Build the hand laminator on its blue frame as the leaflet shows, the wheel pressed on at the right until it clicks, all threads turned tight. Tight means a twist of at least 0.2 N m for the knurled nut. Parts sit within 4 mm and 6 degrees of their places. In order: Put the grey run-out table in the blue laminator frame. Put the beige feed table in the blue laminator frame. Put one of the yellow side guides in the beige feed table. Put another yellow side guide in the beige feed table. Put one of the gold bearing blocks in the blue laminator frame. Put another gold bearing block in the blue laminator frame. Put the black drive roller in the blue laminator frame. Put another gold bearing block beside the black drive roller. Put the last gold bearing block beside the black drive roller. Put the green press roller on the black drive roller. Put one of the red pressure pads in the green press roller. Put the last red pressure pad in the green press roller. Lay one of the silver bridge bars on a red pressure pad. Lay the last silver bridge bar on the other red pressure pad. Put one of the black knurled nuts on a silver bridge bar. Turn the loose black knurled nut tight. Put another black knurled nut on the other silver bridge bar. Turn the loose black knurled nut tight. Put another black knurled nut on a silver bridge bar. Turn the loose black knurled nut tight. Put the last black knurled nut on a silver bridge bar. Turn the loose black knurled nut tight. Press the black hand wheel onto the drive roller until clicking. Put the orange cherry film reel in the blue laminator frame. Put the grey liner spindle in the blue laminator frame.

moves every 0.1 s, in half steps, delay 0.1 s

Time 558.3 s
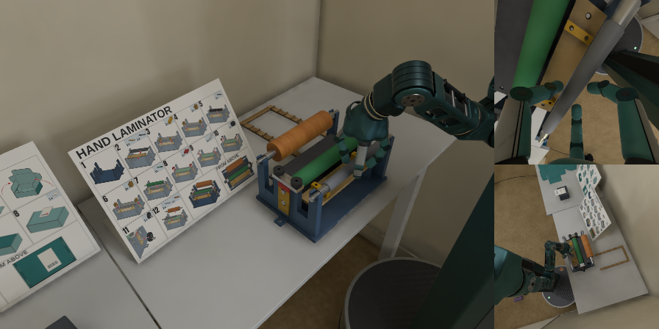C541 R557635403499600498566499425058t500461652i532518652m468518652e625610403

Rt500498500m497502500
Ri501500500
hold
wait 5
R500488500
R500466500
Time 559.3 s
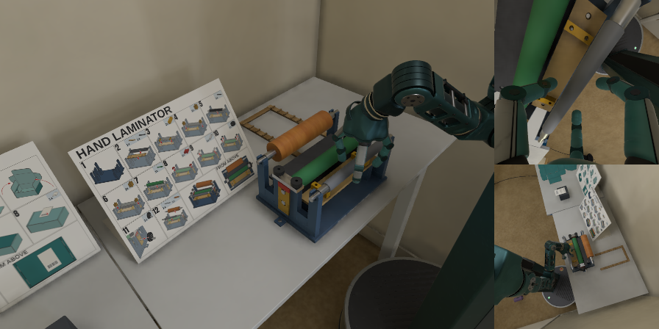C541 R557635403499600498566499425070t500457652i538522652m463522652e625610403

R492446501500490500500
R480434499500470500500
R467430499500452498500
R462434500502442498500
R464450500500446500500
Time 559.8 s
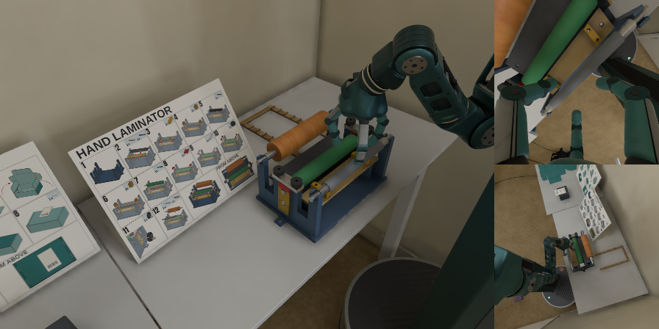C541 R551618403500600498586499449070t500457652i538522652m463522652e611608402

R474472500500460500500
R484490501500476502500
hold
R500500500498498500500
hold
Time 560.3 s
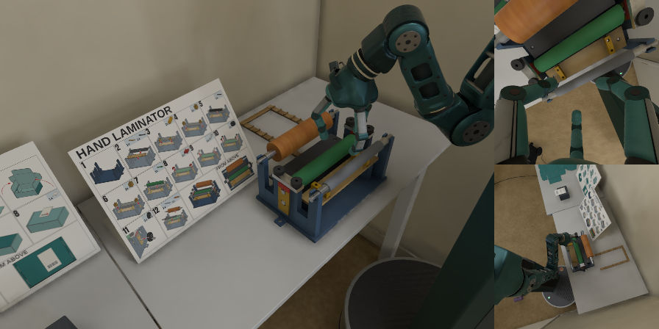C541 R547614403500600498595499468070t500457652i538522652m463522652e606607402

R500500500500500500500
hold
hold
hold
hold
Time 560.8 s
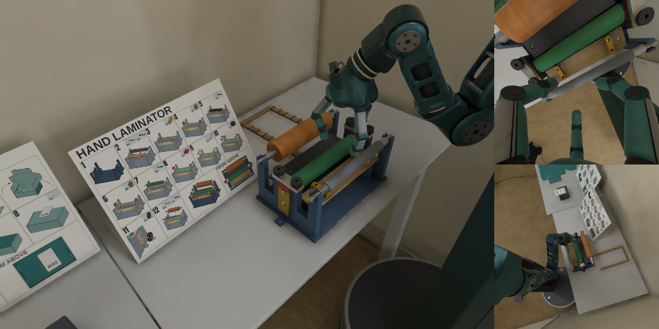C541 R547614403500600498595499468070t500457652i538522652m463522652e606607402

hold
hold
hold
hold
hold
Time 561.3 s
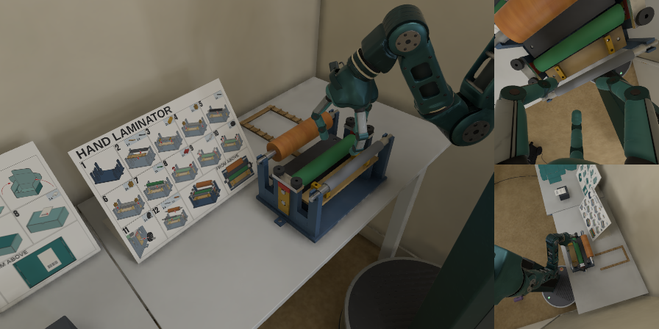C541 R547614403500600498595499468070t500457652i538522652m463522652e606607402

done
